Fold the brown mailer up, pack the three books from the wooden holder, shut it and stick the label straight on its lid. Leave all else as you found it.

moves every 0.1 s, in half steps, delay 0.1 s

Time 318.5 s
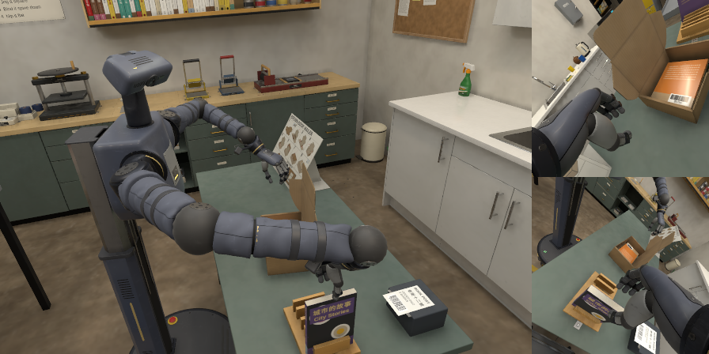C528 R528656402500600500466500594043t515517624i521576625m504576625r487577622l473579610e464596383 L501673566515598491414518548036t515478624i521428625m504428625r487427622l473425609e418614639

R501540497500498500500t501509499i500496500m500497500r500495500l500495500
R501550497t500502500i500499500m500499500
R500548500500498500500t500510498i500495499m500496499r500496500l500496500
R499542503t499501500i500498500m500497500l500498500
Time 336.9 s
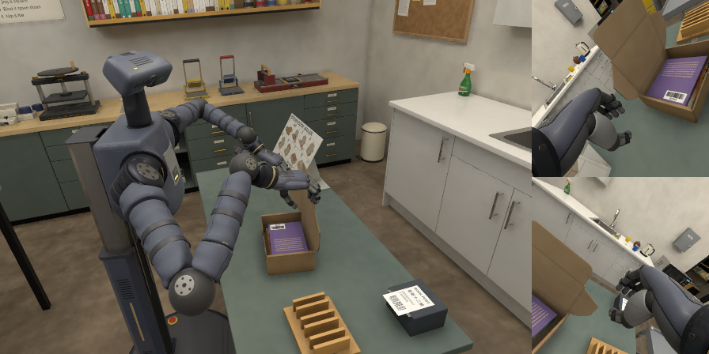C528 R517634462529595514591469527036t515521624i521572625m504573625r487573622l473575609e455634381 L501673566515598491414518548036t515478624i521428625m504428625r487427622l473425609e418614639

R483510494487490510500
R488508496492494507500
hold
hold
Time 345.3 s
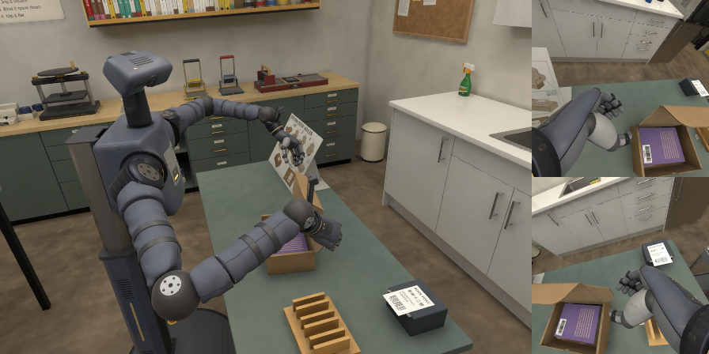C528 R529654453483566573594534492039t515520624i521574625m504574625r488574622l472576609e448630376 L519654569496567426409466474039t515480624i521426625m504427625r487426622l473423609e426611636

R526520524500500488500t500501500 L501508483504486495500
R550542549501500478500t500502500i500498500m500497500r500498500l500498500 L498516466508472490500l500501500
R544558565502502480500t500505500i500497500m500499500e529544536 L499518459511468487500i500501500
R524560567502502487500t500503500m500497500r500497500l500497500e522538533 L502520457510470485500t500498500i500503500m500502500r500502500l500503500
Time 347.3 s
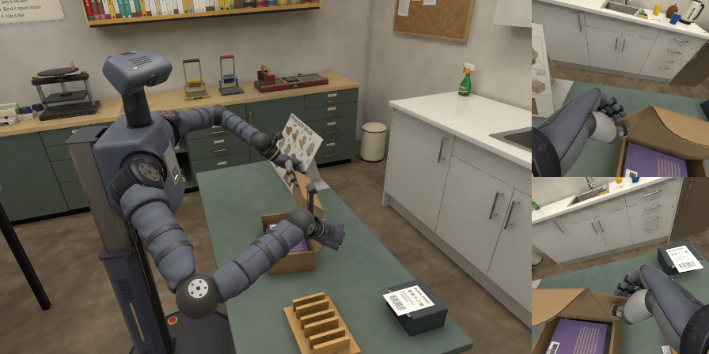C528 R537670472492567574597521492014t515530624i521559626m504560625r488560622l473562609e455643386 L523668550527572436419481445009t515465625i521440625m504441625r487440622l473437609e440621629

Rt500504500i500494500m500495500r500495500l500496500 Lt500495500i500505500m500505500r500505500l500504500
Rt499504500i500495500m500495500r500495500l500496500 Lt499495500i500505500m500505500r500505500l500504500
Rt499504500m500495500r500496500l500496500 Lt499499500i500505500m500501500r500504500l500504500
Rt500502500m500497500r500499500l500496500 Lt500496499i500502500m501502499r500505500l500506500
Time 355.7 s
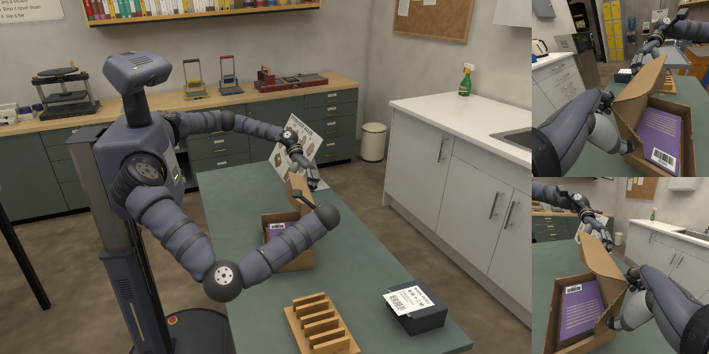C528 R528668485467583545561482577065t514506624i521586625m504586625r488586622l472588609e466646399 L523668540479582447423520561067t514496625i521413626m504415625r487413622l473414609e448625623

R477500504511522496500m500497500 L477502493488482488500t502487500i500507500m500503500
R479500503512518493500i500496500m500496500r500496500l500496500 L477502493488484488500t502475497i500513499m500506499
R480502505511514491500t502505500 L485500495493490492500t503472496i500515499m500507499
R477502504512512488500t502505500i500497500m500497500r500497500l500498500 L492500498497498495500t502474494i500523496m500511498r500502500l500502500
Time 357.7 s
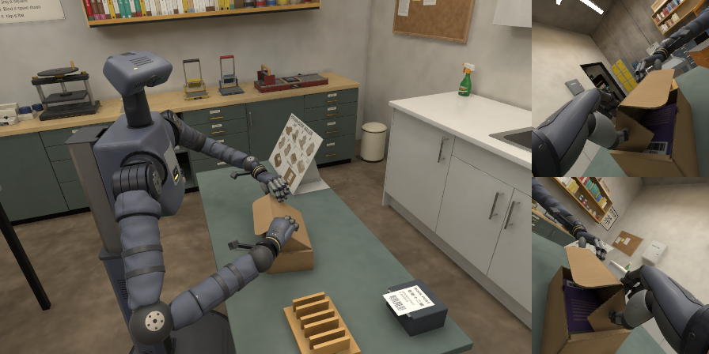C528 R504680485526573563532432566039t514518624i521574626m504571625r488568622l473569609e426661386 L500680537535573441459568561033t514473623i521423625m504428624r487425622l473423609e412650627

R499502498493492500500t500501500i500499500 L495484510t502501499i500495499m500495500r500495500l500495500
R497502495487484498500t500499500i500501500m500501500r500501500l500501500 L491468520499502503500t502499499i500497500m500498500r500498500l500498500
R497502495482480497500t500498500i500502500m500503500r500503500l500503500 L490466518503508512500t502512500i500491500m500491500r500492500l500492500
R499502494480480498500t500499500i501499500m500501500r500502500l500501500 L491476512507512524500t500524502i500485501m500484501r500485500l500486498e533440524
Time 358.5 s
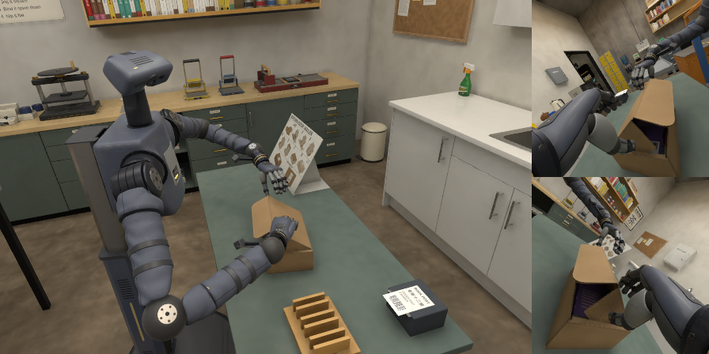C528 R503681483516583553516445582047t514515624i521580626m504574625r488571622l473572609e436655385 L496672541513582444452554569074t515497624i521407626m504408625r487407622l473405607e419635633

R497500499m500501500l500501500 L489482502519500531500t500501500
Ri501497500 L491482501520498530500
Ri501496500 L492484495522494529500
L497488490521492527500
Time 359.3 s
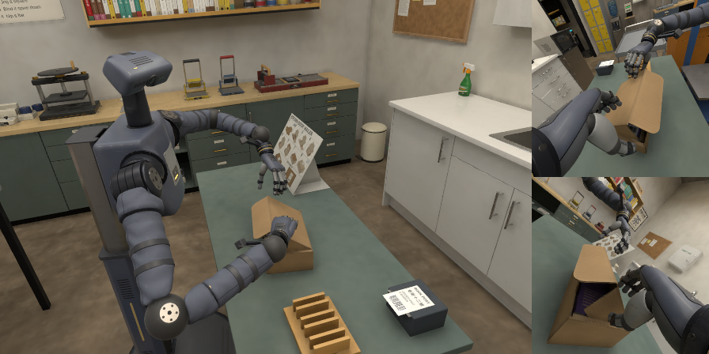C528 R503681483515584552515446583050t514513624i521581626m504576625r488573622l473574609e436655385 L493668540477592469432508573077t515499624i521407625m504407625r487407621l473405607e434625631

Ri500495500 L503498477525478518500
L503498477523476514500e547480477
L503498477522476510500e546482475
L504498479523474507500
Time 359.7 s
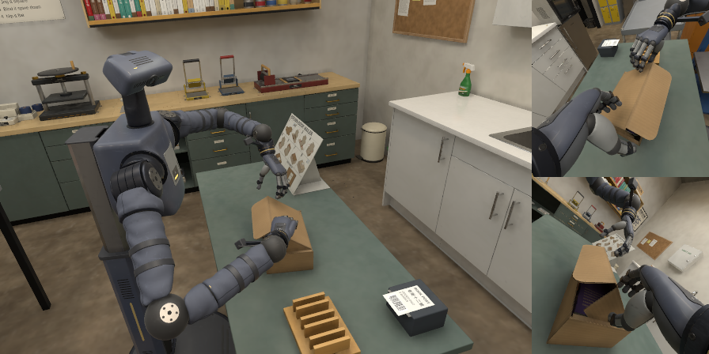C528 R503681483515584552515446583049t514513624i521579625m504576625r488573622l473574609e436655385 L493668536469593481422487561077t515499624i521407625m504407625r487407621l473405607e444622626

L501498478524472504500
L501498478522472501500
L500498481521472497500
L500498481520470495500
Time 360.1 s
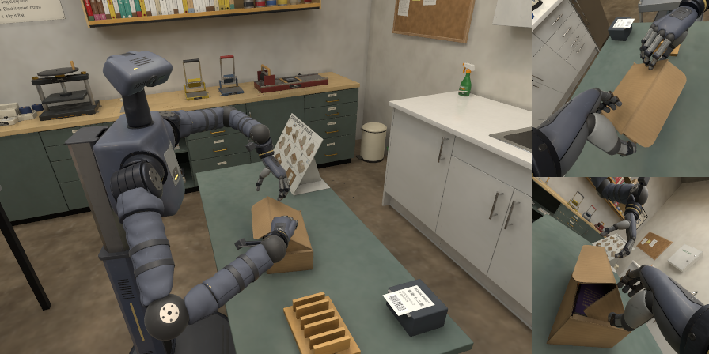C528 R503681483515584552515446583049t514513624i521579625m504576625r488573622l473574609e436655385 L494667532468594490412475541077t515499624i521407625m504407625r487407621l473405607e453620620

L500498481518470491500
L500498481514470489500
L498498480512470486500
L499498482511470484500
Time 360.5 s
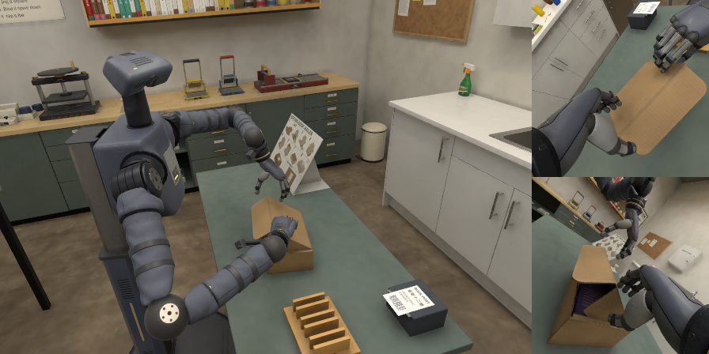C528 R503681483515584552515446583049t514513624i521579625m504576625r488573622l473574609e436655385 L494667528475597496404476517077t515499624i521407625m504407625r487407621l473405607e461619613

L499500482510470482500
L498504480508472481500t500499500m500501500r500501500l500501500
L496524470504484488500i500501500e527510456
Ri500497500 L496544463501496495500t500497500i500503500m500503500r500503500l500502501
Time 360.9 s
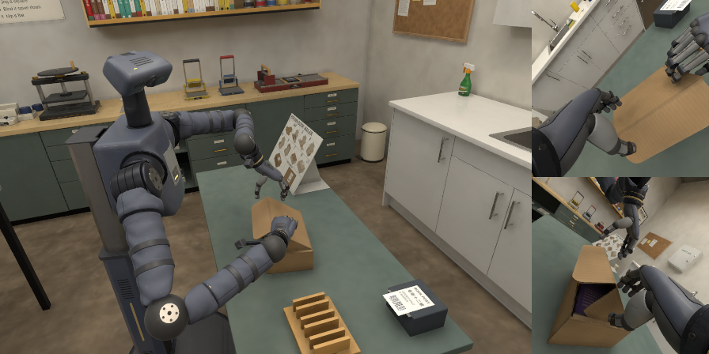C528 R503681483515584552515446583049t514513624i521579625m504576625r488573622l473574609e436655385 L494667524489599499401489494077t515499624i521407625m504407625r487407621l473406607e468620604

L498540473501500497500t500494500m500502500
L496526489t500497500i500503500m500503500r500503500l500504502
L496514498501500497500t500495500i500503500r500503500
R499496498 L496512500499500494500t500487500i500508500m500505500r500504500l500503501
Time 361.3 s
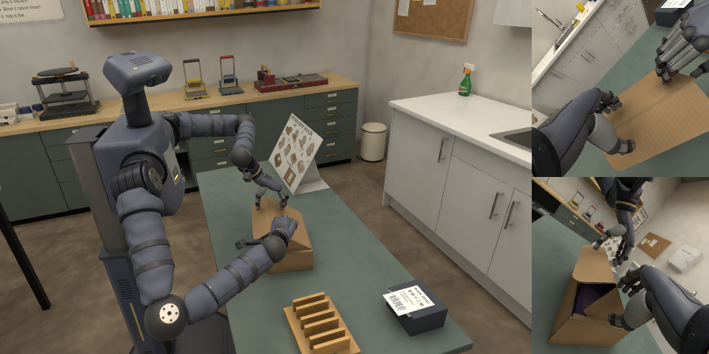C528 R503681482515584552515446583049t514513624i521579626m504576625r488573622l473574609e436655385 L494675519492600500401492492069t515494624i521410625m504410625r487410621l473408608e471624598

R500472477 L496512500501500483500t500498500i500501500m500501500
R504448456497500499500t501505501i500498500m500497501 L497512502502500473500t500493500i500505500m500504500r500503500l500502500
R509458453490508506500t501506501i500501500 L497512499503500466500t499504500i501500500m500502500
R511482463481514511500t501506500 L497514499501500467500i500501500r500501500
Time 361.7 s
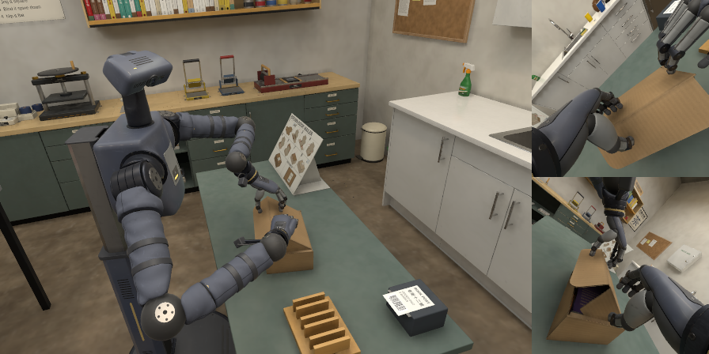C528 R503675478515585551515447583046t514514624i521576625m504575625r488573622l473574609e436651381 L494677519503600500400503492060t515489625i521414625m504413625r487414621l473411609e470626598

R509496480485512509500i500497500m500499500 L498510501502500480500t500505500i500499500
Rt501509498i500492499m500497499
Rt501502500i500499500m500499500 L503502501501500497500
Rt500499500i500499500
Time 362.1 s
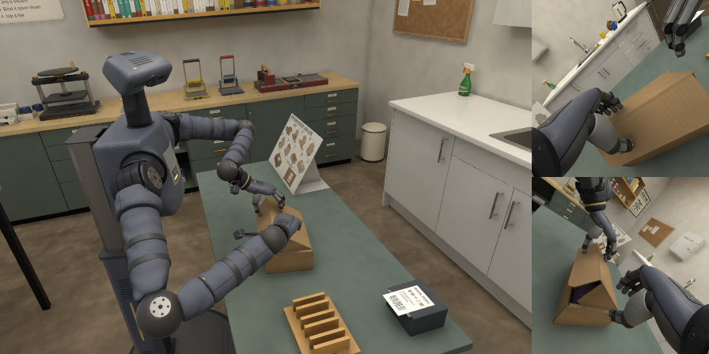C528 R505673472513590542524456587036t515522624i521573625m504572625r488573622l473574609e437645378 L494679519518598502402519492063t515493625i521415625m504415625r487415621l473412609e470629596

Rt500497501m500501500
R501500497498502501500 L500502500499500498500r500503500l500503500
R504500488491510505500 L500508500501500486500t500494500i500503500m500502500r500506500l500506500
R509500476483520510500e506462483 L498512501502500473500t500492500i500504500e503512486
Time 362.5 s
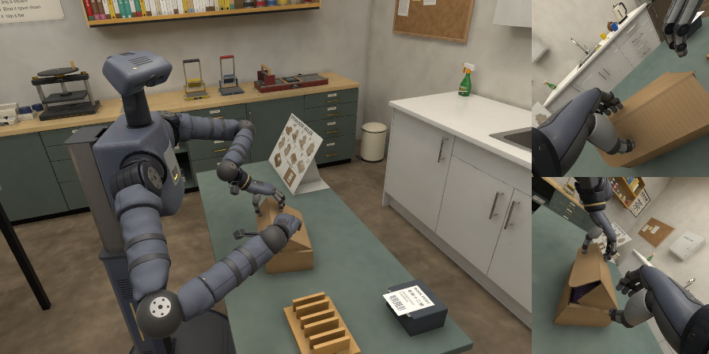C528 R505673472513590542524456587036t515521624i521572625m504572625r488573622l473574609e437644378 L494679519520598501402520492063t515494625i521415625m504415625r487415621l473413609e470629596

R510498470482526513500 L498514501503500466500i500504500m500502500l499503500e504516479
R512498469484530512500 L500514500502500464500t500493500i500504500m500503500r500503500l499503500e504520479
R510498470485532509500 L502516499503500466500t500494500i500504500m500504500r500504500l500504500
R510498473485534509500 L503516501504500467500t501494500i500504500m500504500r500504500l500504500
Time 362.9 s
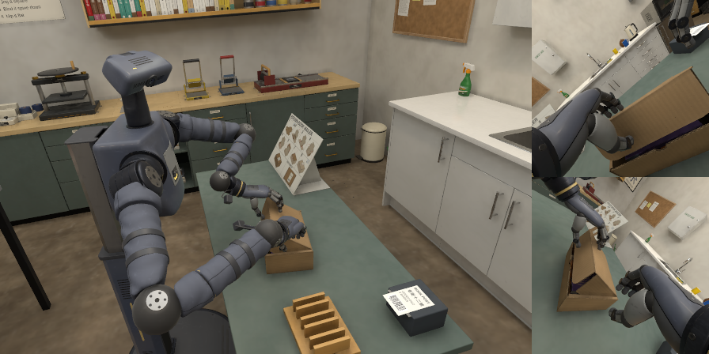C528 R507674466512595528543470585036t515521625i521572625m504572625r488573622l473574609e438637374 L494681519541591503409541493053t515487624i521420625m504418625r487421621l472419609e471632593

R510498473488534507500 L497520502503500477500t501494500i500504500m500504500r500504500l500504500
R510500473491534505500 L491526501t501494499i500505499m500504499r500504500l500504500
R510500473493536504500 L490524499498500508500t500494499r500501500
R507500477495534503500 L488522500498500524500t500495500i500503500m500502500e495500510
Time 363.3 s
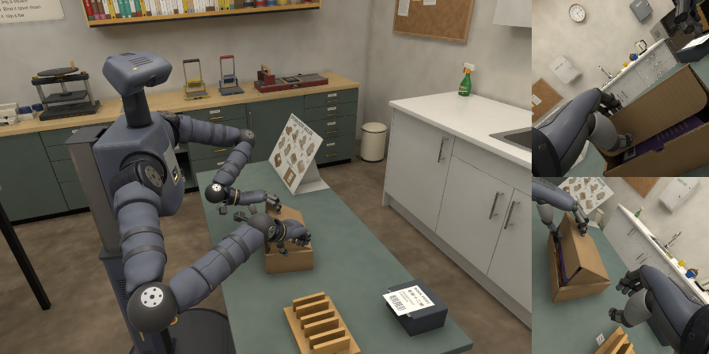C528 R509673459512598516564480574036t515521625i521572625m504572625r488573622l473574609e437634372 L494684519555584505417555494046t515484625i521423625m504422625r488425622l473424609e471637589

R505500485496522500500 L491516501498500532500t500499500i500500501m500500501l500499500e497490514
L493510500498500532500t500501500i500499500m500499500r500499500l500498500
L496506500498500532500t500502500i500498500m500498500r500498500l500497500
L496506500497500530500t500501500i500501500m500501500r500499500l500499500
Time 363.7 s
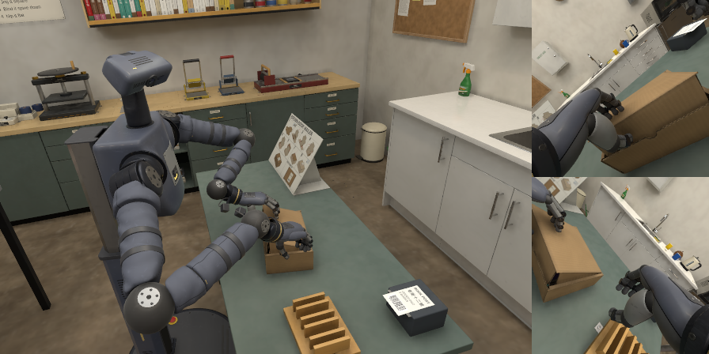C528 R510673456514598511576482563036t515521625i521572625m504572625r488573622l473574609e436634372 L491688519537593503408538493047t515483624i521422626m504421625r487425622l473425609e470636592

L491512501499500510500t500502500i500499500m500500501r500499500l500498500
L487518498500500488500t500504500i500496500m500497500r500496500l500496500
L487520498501500478500t500505500i500493500m500496500r500492500l500493500e501520478
L487518498502500476500i500495500m500498499r500494500l500492500
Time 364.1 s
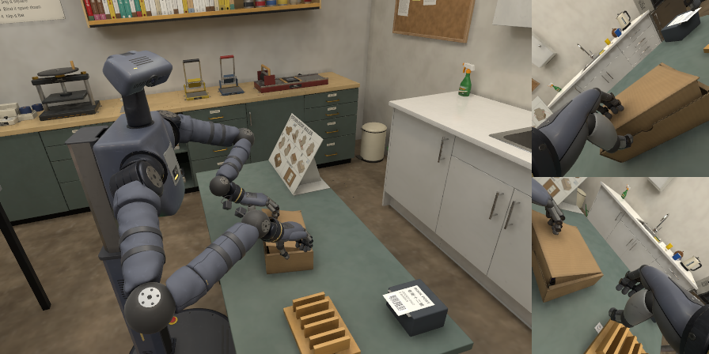C528 R510673456514598511576482563036t515521625i521572625m504572625r488573622l473574609e436634372 L489690519530595502405530492052t515486624i521420626m504418626r487423622l473422609e469637593

L489520497502500476500t500505500i500494500m500496500r500494500l500492500
L489524497503500477500i500495500r500496500e485540483
L490528499501500483500m500498500e476546496
L493534500499500491500e470546504
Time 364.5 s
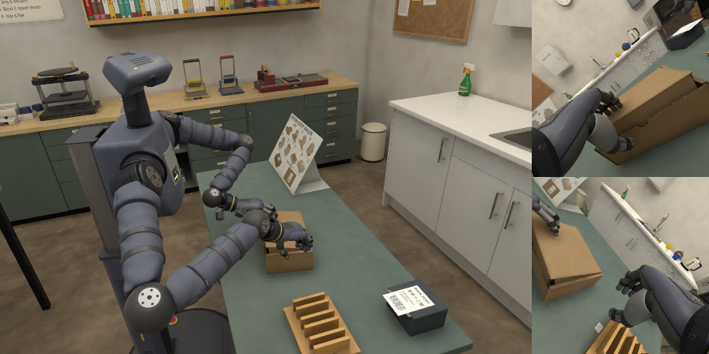C528 R510673456514598511576482563036t515521625i521572625m504572625r488573622l473574609e436634372 L488694518546589504412546493065t515492624i521412626m504411625r487414622l473411609e468643589

L496536500i500501500m500502500e468542510
L497534499e468538510
L498522501i500503499m500504500e478524506
L499504503t500497500i500503500r500503500l500503500
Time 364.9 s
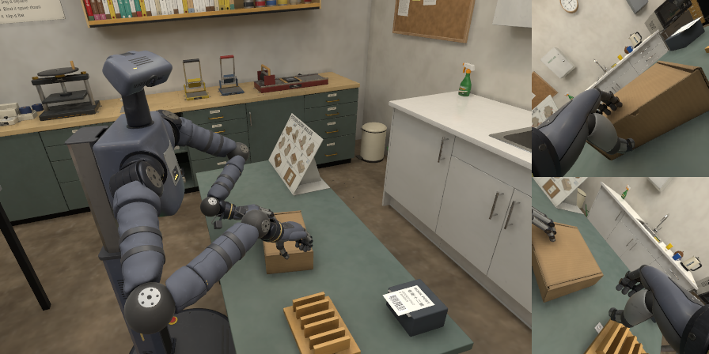C528 R510673456514598511576482563036t515521625i521572625m504572625r488573622l473574609e436634372 L487700518550587504414550493068t515493624i521410625m504409625r487413622l473411609e461652590

L506466510501502502500i500506500
L510428524500506504500t500496500i500507500m500509500r500505500l500505500e513452537
L521418550501514509500t500496500i500506500m500505500
L533430574504524514500t500496500i500506500m500505500r500504500l500504500
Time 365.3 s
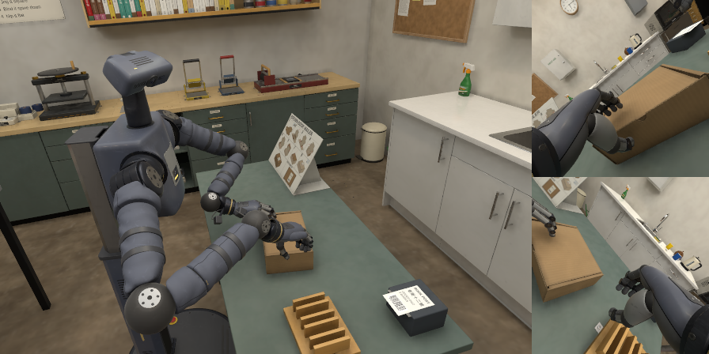C528 R510674456513598511576482563036t515521625i521572625m504572625r488573622l473574609e436634372 L488693520549587504413549495061t515490624i521415625m504414625r487417622l473415609e462648594

L538444587503530517500t500496500m500505500e449374636
L538452591504532519500t500496500i500505500m500505500r500504500l499503500e423372628
L534460592504532519500m500505500e401384611
L529468590504532519500t500494499i500503500m500501500r500504500l500504500
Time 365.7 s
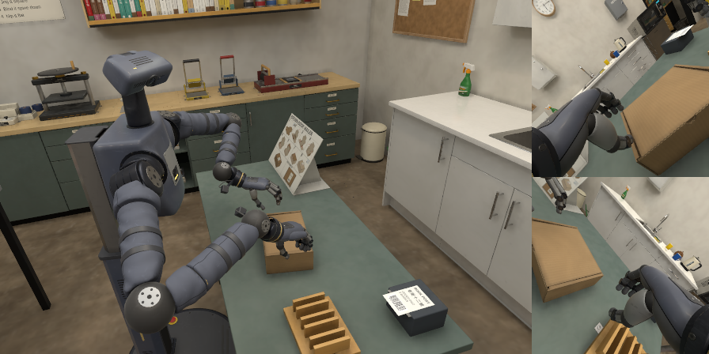C528 R510673456514598511576482563036t515521625i521572625m504572625r488573622l473574609e436634372 L495681537539592498409539514049t515485624i521421625m504420625r487421622l473419609e452624620

L524476586504532519500t500498500i500502500m500503500
L519482582502532520500t500495500i500503500m500502500r500504500l500504500
L518486576502530520500t501486498i500508499m500505499
L516486570503528517500t500499500i500501500m500501500e448458518
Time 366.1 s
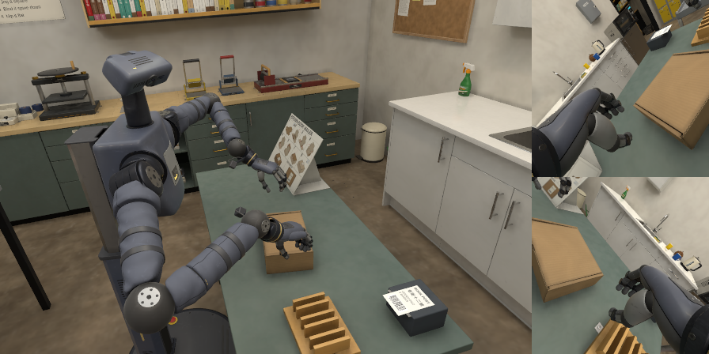C528 R510673456514598511576482563036t515521625i521572625m504572625r488573622l473574609e436634372 L499676556524597493410525537042t515481624i521425625m504424625r487425622l473423609e430606635

L513488548502520511500t501490498i500506499m500504499
L506492522500510504500t499506501i500498501m500502501
hold
hold
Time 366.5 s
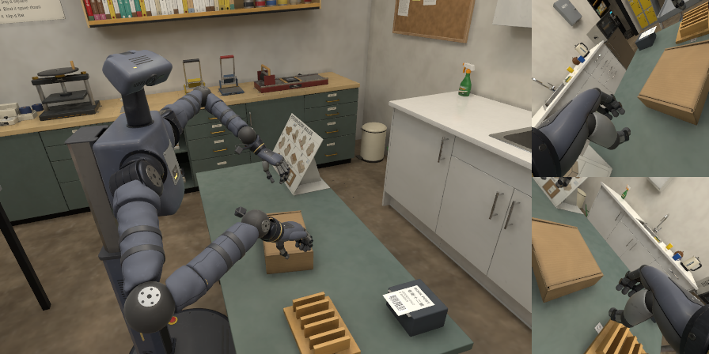C528 R510673456514598511576482563036t515521625i521572625m504572625r488573622l473574609e435634372 L501673566515598491415517550028t516472623i521430625m504428625r487427622l472425609e423600637

hold
R535500472500506496500
R568500445502512492500
R583502432503514489500
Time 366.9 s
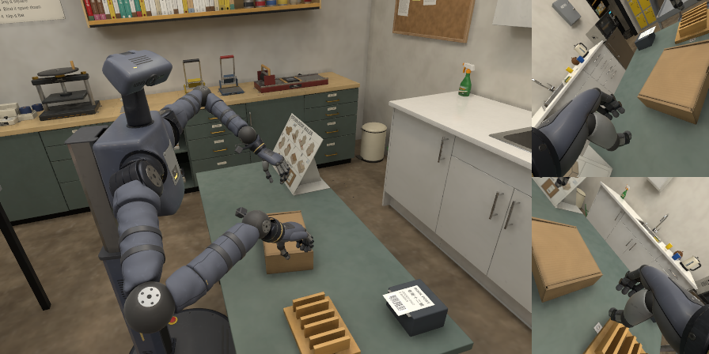C528 R513673454515598511576482562036t515521625i521572625m504572625r488573622l473574609e436633372 L501673566515599491415517550036t515479624i521427626m504428626r487427622l472425609e423600637

R582502430502516487500
R580502431503518486500
R579500434504518488500
R579500434506518487500
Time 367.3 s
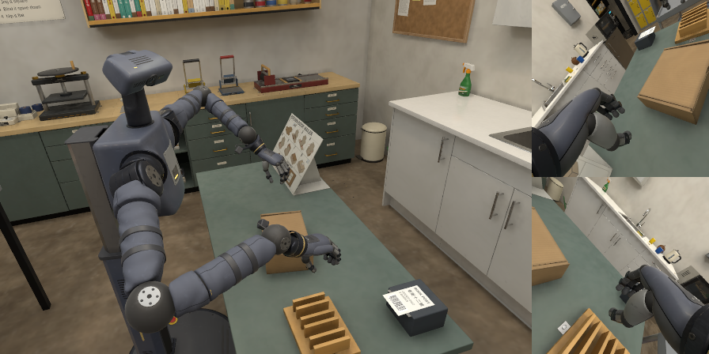C528 R531674439524596511581474552036t515521625i521572625m504572625r488573622l473574609e436633372 L501673566515599492415517550036t514479624i521427626m504428626r487427622l472425609e423600637

R581502433508518486500
R581504433508520486500
R581502433510520485500
R579502434511522484500
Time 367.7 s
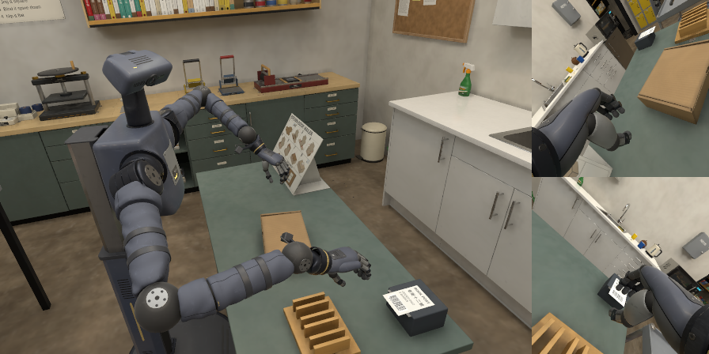C528 R548674425534593512585464539036t515521625i521572625m504572625r488573622l473574609e440637375 L501673566515599492415517550036t514479624i521427626m504428626r487427622l472425609e423600637

R574502437510522485500
R546502461505514490500
hold
L498500501
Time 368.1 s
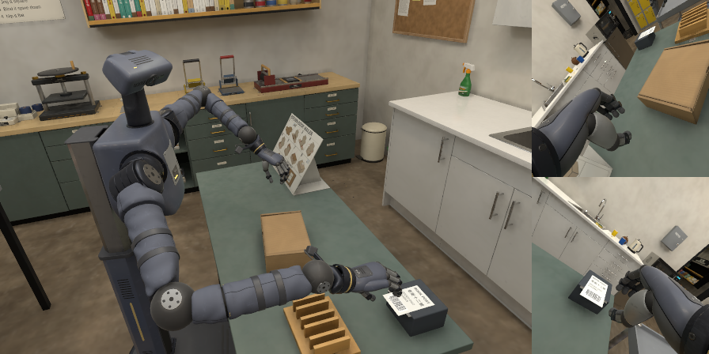C528 R563674413545589513585453525036t515521625i521572625m504572625r488573622l473574609e445641379 L501673566515599492415517550036t514479624i521427626m504428626r487427622l472425609e423600637

R498500501
hold
R501506502502500499500t500502500r500499500l499499500
R502524511503500486500t500506499i500497500m500499500
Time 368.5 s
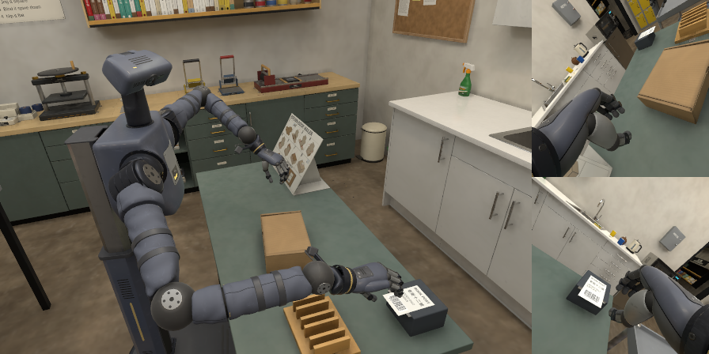C528 R563674413545588513585453524036t515521625i521572625m504572625r488573622l473574609e445642380 L501673566515599492415517550036t514479624i521427626m504428626r487427622l472425609e423600637

R501548521507500473500t500503500m500497500r500497500l500498500
R501560525510500466500t500504499i500498500m500499500
R503562524510500466500t500501500i500497500m500497500r500497500l500497500
R510564524509502469500t500502500i500499500m499500500l500497500e513530525
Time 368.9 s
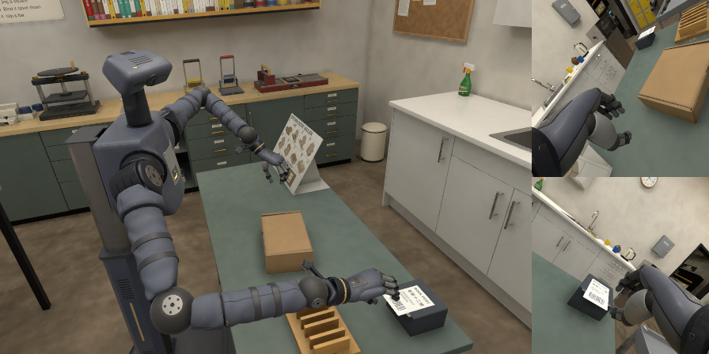C528 R564682417559579517576439522029t515525624i521570625m504570625r488570622l473573609e442648382 L501673566515599492415517550036t514479624i521427626m504428626r487427622l472425609e423600637

R522562524508502470500t500504500i500497500m500499500r500496500l500495500e530534538
R537556527505500478500t500500501i500499500m500498500
R548540522503500486500t500503500i500497500m500498500r500496500l500496500
R546522519i500497500m500497500
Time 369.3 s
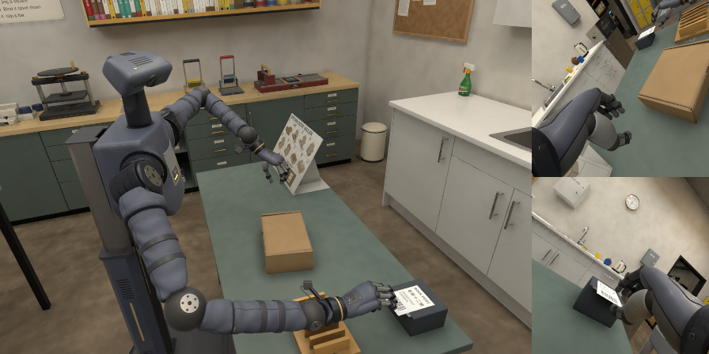C528 R569695422574564521562423517024t515528624i521567625m504569625r488566622l473568609e448654390 L501673566515599492415517550036t514479624i521427626m504428626r487427622l472425609e423600638

R536510513501500497500i500497500m500495500
R519502505t500504499m500499500
R506500499t499500500i500499500m500498500
Rt500502500i500498500
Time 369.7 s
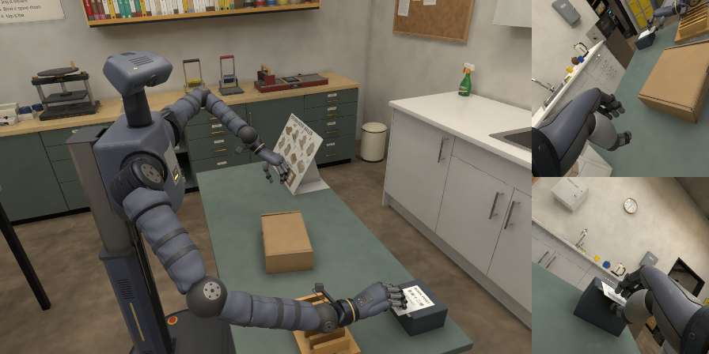C528 R577698425576561522559421517018t515531624i521564625m504565625r488564622l473566609e457655397 L501673567515599492415517550036t514479624i521427626m504428626r487427622l472425609e423600638

R500498500i500497500m500497500r500496500l500497500
Rt500503500i500495500m500495500r500495500l500495500
Rt500503500i500495500m500495500r500495500l500495500
Rt500503500i500495500m500495500r500495500l500495500
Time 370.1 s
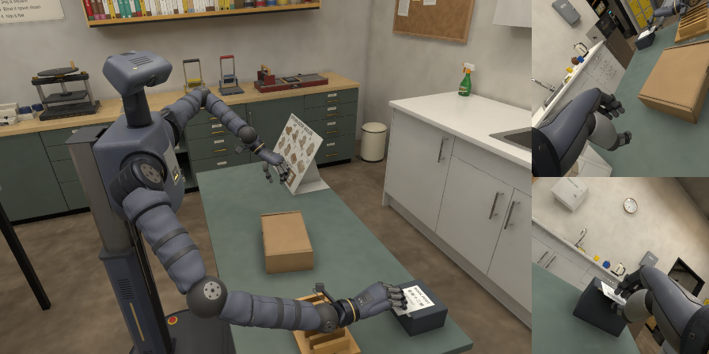C528 R577698425576561522559421517013t515533624i521561625m504562625r488561622l473563609e457654397 L501673566515599492415517550036t514479624i521427626m504428626r487427622l472425609e423600637

Rt500503500i500495500m500495500r500495500l500495500
Rt500503500i500495500m500495500r500495500l500495500
Rt500503500i500494500m500495500r500495500l500495500
Rt500504500i500499499m500495500
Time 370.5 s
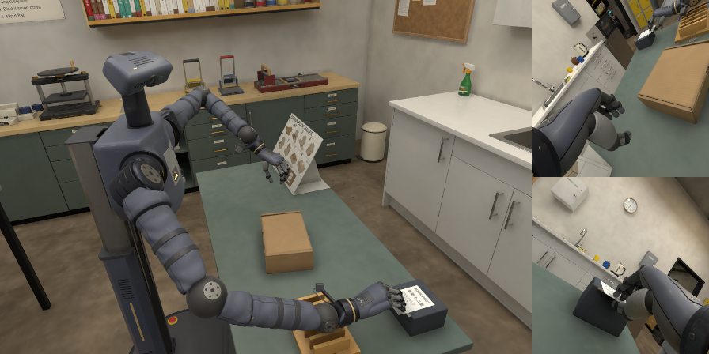C528 R577698425576561522559421517004t515536624i521555626m504556625r488555622l473557609e457654397 L501673566515599492415517550036t514479624i521427626m504428626r487427622l472425609e423600637

Rt500505500i500500499m500500499
Rt500504499i500495499m500498499r500495500l500495500
Rt501507497i499492498m500497498r500498499
Rr500497499
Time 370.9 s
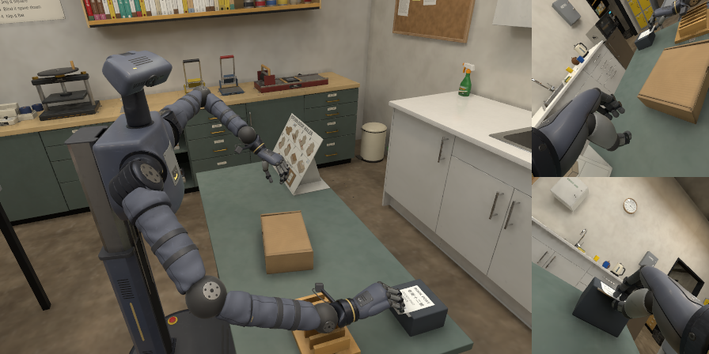C528 R577698425576561522559421517003t515537625i521555626m504555626r488552623l472552609e457654397 L501673566515599492415517550036t514479624i521427626m504428626r487427622l472425609e423600638

Ri499494498r500497499
Rt501507498i500497499r500499499
Rr500498499
hold
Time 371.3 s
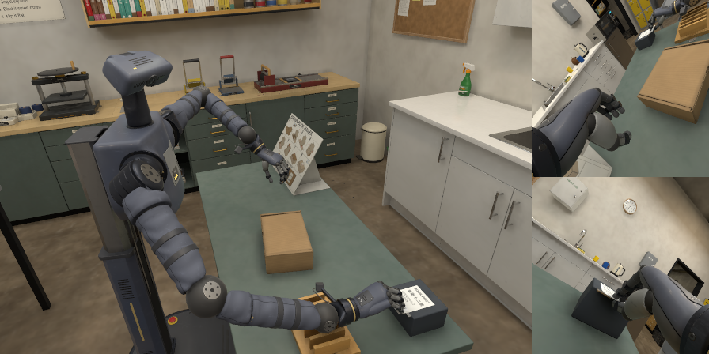C528 R577697425576561522559421516000t515537624i521551626m504553625r487550622l473549609e457654397 L501673566515599492415517550036t514479624i521427626m504428626r487427622l472425609e423600637

R500504500r500499499
R500496500
R500482500500500500500
R500464500504500491500
R502448499506500480500
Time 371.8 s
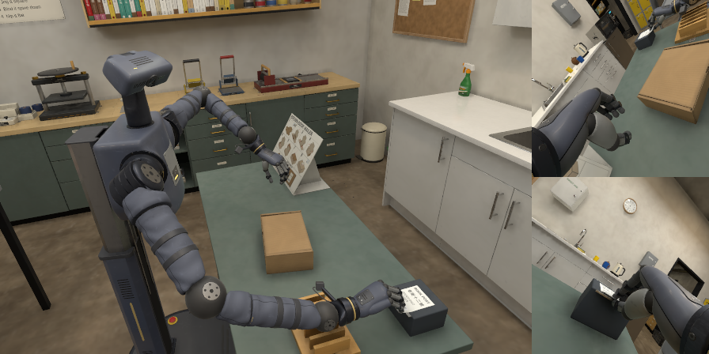C528 R578696425576561522559421516000t515538624i521551626m504552625r487550621l473549609e456654396 L501674566515599492415517550036t514479624i521427626m504428626r487427622l472425609e423600638

R499440498505500478500
R496438500504500479500
R495440499504500484500
R492442498505500485500
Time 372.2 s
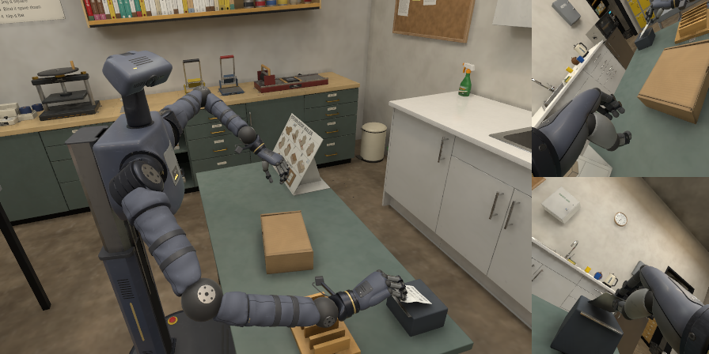C528 R578683425584549524547413513000t515538624i521549625m504552625r487550621l473549609e454654394 L501673566515599492415517550036t514479624i521427626m504428626r487427622l472425609e423600637

R489442497
R486446497
R491466496
R497488499
